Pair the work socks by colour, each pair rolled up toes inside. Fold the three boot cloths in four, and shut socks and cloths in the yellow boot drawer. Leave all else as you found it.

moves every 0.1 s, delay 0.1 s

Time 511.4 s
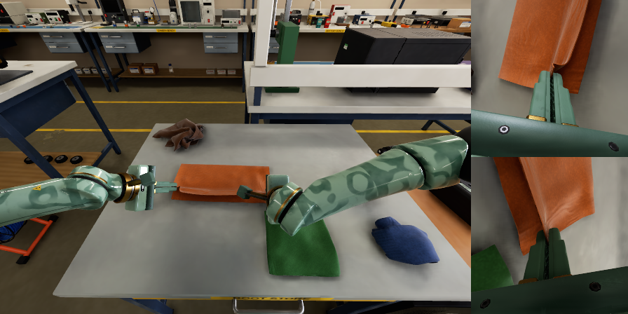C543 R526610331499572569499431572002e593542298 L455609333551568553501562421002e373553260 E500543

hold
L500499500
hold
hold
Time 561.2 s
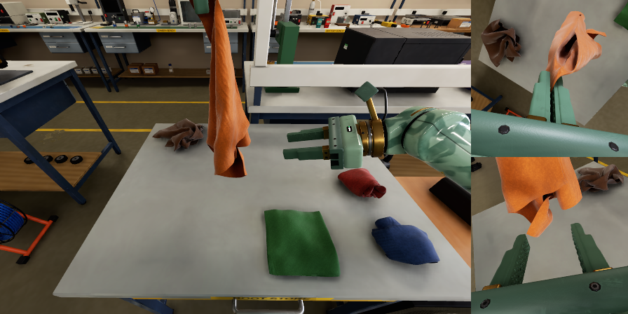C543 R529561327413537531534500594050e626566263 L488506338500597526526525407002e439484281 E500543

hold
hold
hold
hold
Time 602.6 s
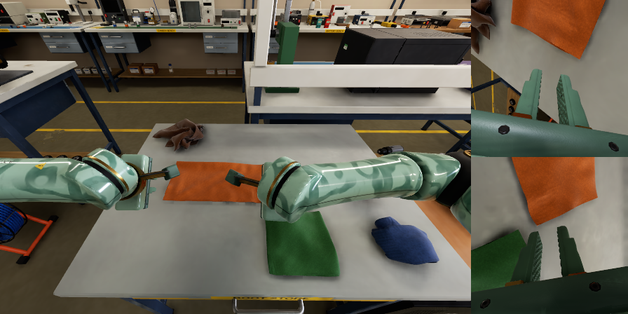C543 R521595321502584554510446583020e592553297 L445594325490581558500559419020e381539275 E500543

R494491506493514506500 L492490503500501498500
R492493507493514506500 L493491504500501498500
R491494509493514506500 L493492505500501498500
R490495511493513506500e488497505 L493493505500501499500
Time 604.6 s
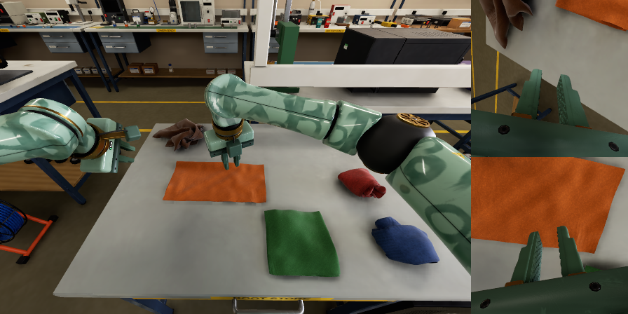C543 R498592341503599511594493533020e562543304 L430582340499579561500561421020e373537263 E500543

R487506507496516502500 L493496509501500500500
R487506508497516502500 L493495510502500500500
R487507507497515502500 L493496511
R487507506497514502500 L493496510501500500500
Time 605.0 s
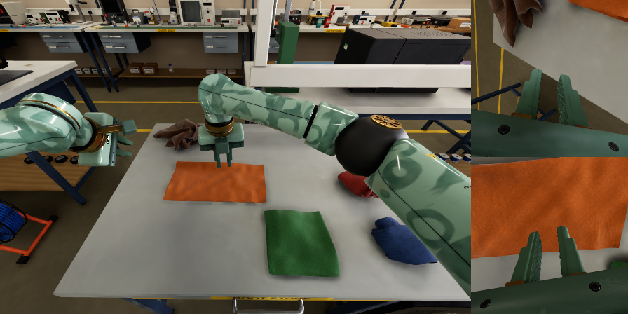C543 R491595345502600503600498507020e551544303 L426581345499578563500563422020e373537262 E500543

R489506505497512502500 L495497508501500500500
R493504504499509501500 L497498505
R496501502500504501500 L499498502501500500500
hold
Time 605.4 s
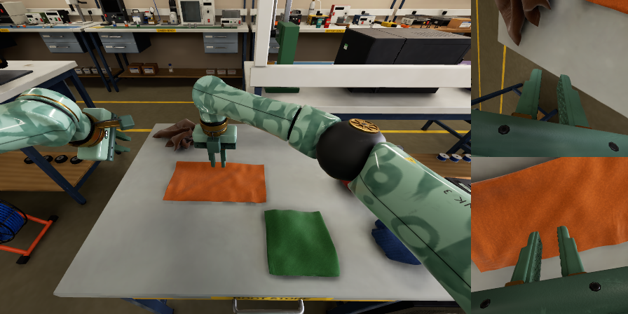C543 R488598347501600499600499494020e545544302 L425580348499577564500564423020e373537263 E500543

hold
hold
R500504499500500500534
R499509499500499500500
R499513498
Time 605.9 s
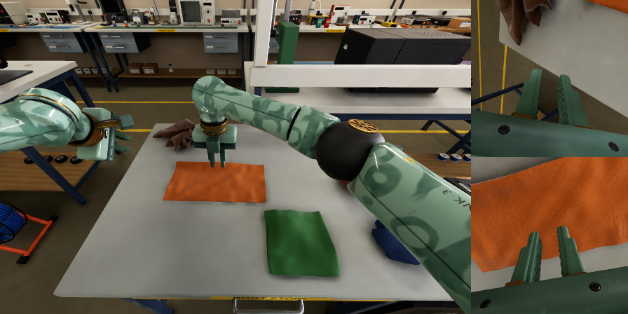C543 R488599347500600499600500494037e544545302 L425580348499577564500564423020e373537263 E500543

R498516498501498500500
R499518498
R499518498500499500500
R500518499500499500500
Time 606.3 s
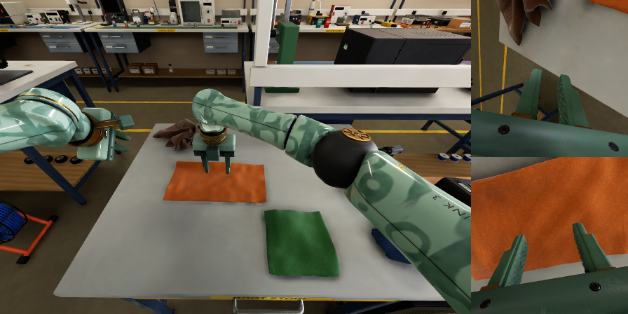C543 R487605346500600500600500496054e544549302 L425580348499577564500564423020e373537263 E500543

R500518500
R500514500
R500509500
hold
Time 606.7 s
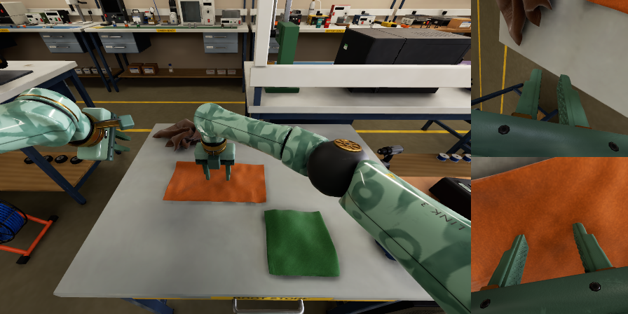C543 R487613346501600500600499497054e543553301 L425580348499577564500564423020e373537263 E500543

hold
hold
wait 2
R501501499
R501502499
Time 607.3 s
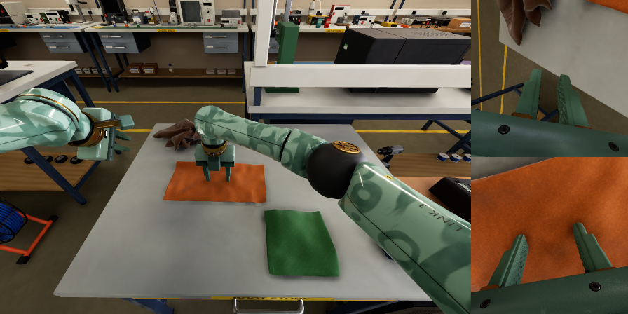C543 R487614346500600500600500497054e543554301 L425580348499577564500564423020e373537263 E500543

R500502500
R500502500
R500502499
R500502499
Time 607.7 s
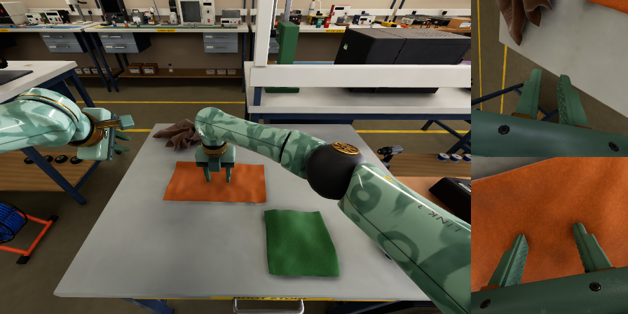C543 R487615346501600500600499497054e543554301 L425580348499577564500564423020e373537263 E500543

R500503499
L500500500
R500503499
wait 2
R500503499500500500490
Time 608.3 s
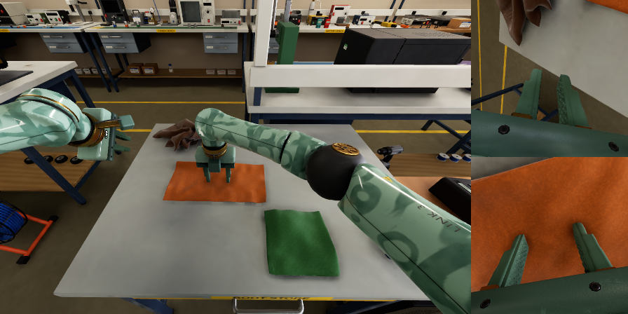C543 R487615346500600500600500497054e543554301 L425580348499577564500564423020e373537263 E500543

R500503499500500500490
R500503499499500500490
R501502500499500500490
R501502500500500500490
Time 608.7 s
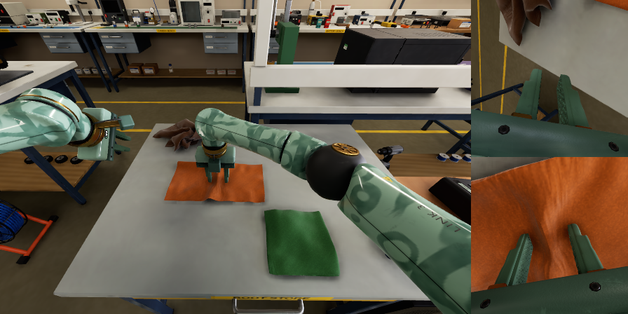C543 R487615346500600500600500497034e543554301 L425580348499577564500564423020e373537263 E500543

R500502499500500500490
R500502499500500500490
R500503499500500500490
R501502499500500500490
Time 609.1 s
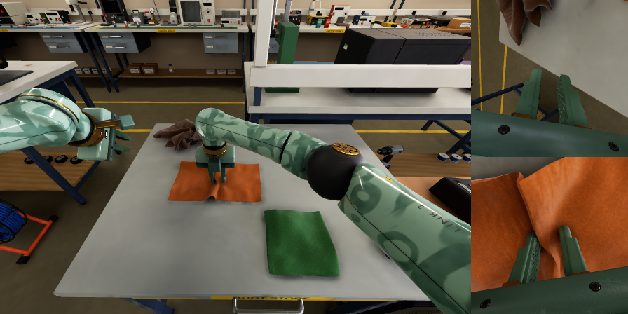C543 R487615346500600500600500497016e543554301 L425580348499577564500564423020e373537263 E500543

R501502500500500500492
R500503500500500500492
R500503499500500500495
R501502499500500500495
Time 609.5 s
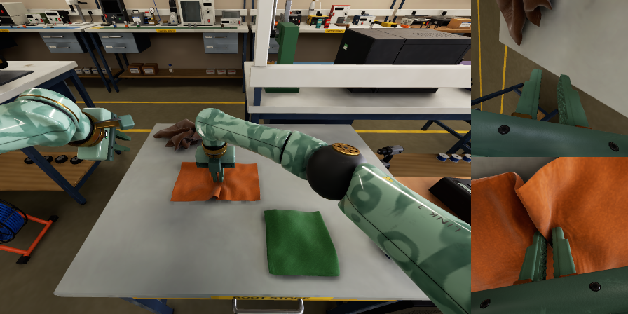C543 R487615346500600501600500497004e543554301 L425580348499577564500564423020e373537263 E500543

R501502500
hold
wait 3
R501499499
R500494499
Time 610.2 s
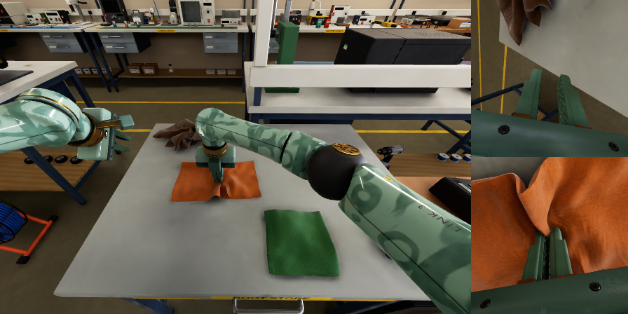C543 R487615346500600500600500497004e544554301 L425580348499577564500564423020e373537263 E500543

R500488499500501500490
R500483498
R500481498499500499500 L500499499
R499482498
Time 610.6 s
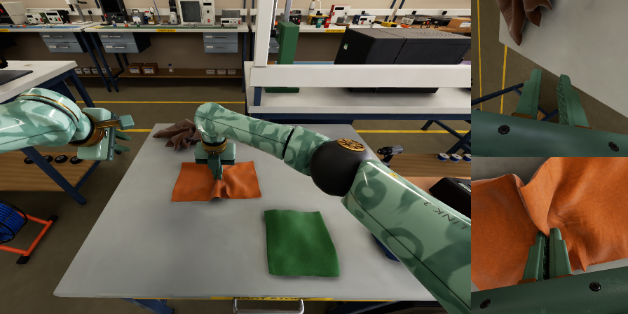C543 R487611346500600501600500496003e545552301 L425580348499577564500564423020e373537263 E500543

R499482499
R500483499
R500486499
R500490499
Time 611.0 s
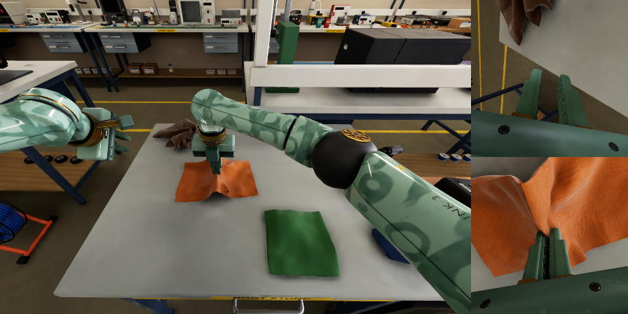C543 R486602345500600500600500497003e544547302 L425580348499577564500564423020e373537263 E500543

hold
R500498499
hold
hold
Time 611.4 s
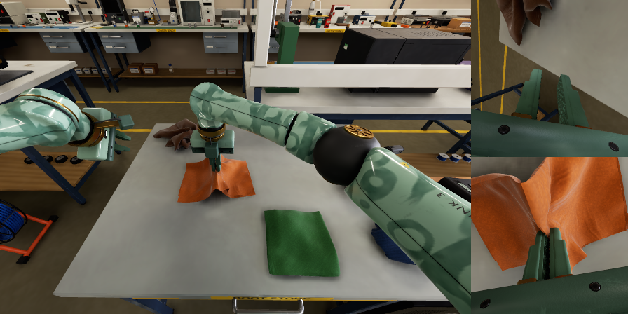C543 R486600345500600500600500497003e544546302 L425580348499577564500564423020e373537263 E500543

hold
R500494500 L500500501
R500489499 L500500502
R500483498 L500500504501500500500
R500480498 L500501505
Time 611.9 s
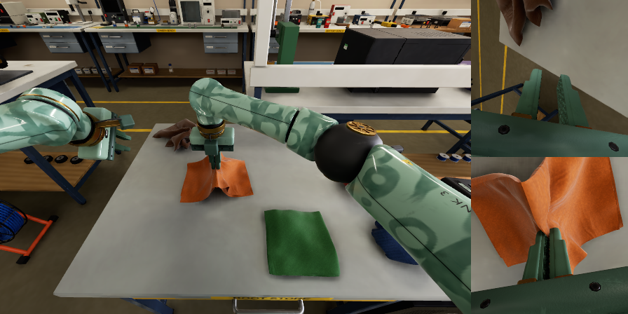C543 R486596345500600500600500497003e545544302 L424580349499577564500564423020e373537263 E500543

R499478497 L500501505501500500500
R498478496 L500501506501500500500
R498478495 L500501506502500500500
R498479493 L501501506
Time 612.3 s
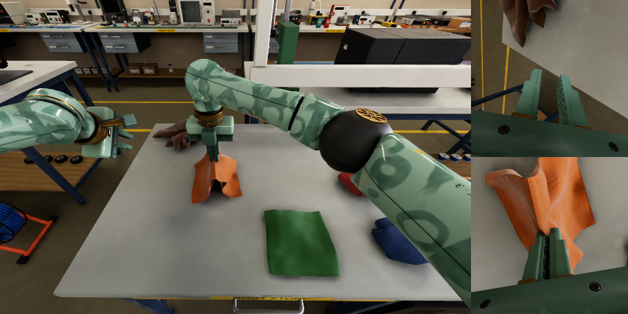C543 R486587343500600500600500497003e545539302 L424581352499575566500566425020e374538264 E500543

R497480491501500500500 L501501506501500499500
R496481488 L500501506
R494483485 L500501505502500500500
R493486484 L500500504
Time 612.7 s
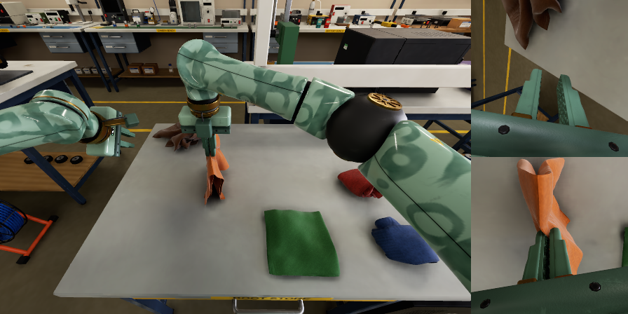C543 R484579339500600501600500497003e546533303 L424582355500574567501567426020e374539266 E500543

R493488483 L500500503
R493490482 L500500503
R493491481 L501500504501500500500
R492492480 L501500504
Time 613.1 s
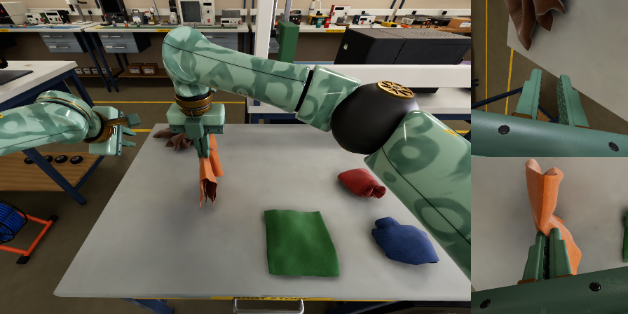C543 R480574331500600501600500497003e546530302 L424582357500574568500568426020e375539267 E500543

R492493480 L500500503501500500500
R492495479 L500500503
R492497479 L500501503501500500500
R492499479 L500501504
